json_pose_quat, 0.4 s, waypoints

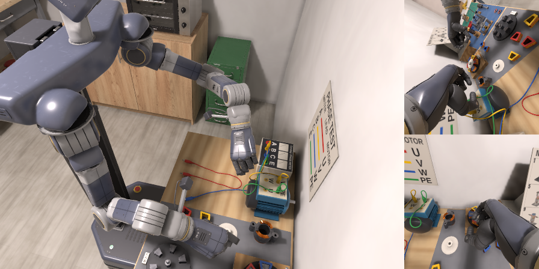R 497 -281 1009, 28 47 -84, 93 -34 12, 9, tips 17 30 106, 18 64 108, 6 44 74, -10 41 66, -21 39 60. L 529 -65 1026, 41 -4 -91, 0 100 -4, 9, tips 18 -30 106, 18 -64 108, 7 -44 74, -10 -40 66, -21 -39 60. Base. Camera 498 -593 1743, -14 66 -74, 97 23 1
{"right": {"position": [0.497, -0.281, 1.009], "rotation": [0.112, -0.776, -0.563, -0.261], "gripper": 0.009, "thumb": [0.017, 0.030, 0.106], "index": [0.018, 0.064, 0.108], "middle": [0.006, 0.044, 0.074], "ring": [-0.010, 0.041, 0.066], "little": [-0.021, 0.039, 0.060]}, "left": {"position": [0.529, -0.065, 1.026], "rotation": [0.207, -0.002, 0.978, -0.020], "gripper": 0.009, "thumb": [0.018, -0.030, 0.106], "index": [0.018, -0.064, 0.108], "middle": [0.007, -0.044, 0.074], "ring": [-0.010, -0.040, 0.066], "little": [-0.021, -0.039, 0.060]}, "base": [0.000, 0.000, 0.000]}

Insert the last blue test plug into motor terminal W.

{"right": {"middle": [0.006, 0.044, 0.073], "ring": [-0.010, 0.041, 0.065], "little": [-0.021, 0.039, 0.059]}, "left": {"position": [0.457, -0.078, 0.976], "rotation": [-0.001, -0.144, 0.989, -0.016], "gripper": 0.010, "thumb": [0.017, -0.029, 0.107], "middle": [0.007, -0.043, 0.074]}}
